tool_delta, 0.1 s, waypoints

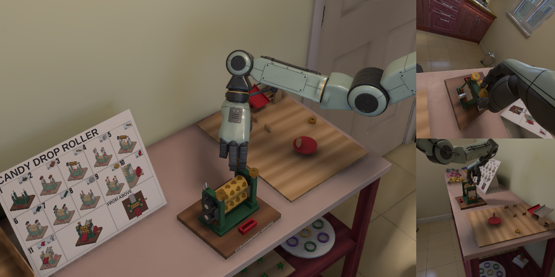R 84 1187 1278, -1 100 0, -17 0 -99, 27, tips 20 33 149, 30 79 150, 8 79 150, -13 49 79. Base. Camera 1358, 0 66 75, 100 0 0

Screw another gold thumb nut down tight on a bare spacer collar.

R499500499500500474499t499501499i500501500r500500499 B501500500
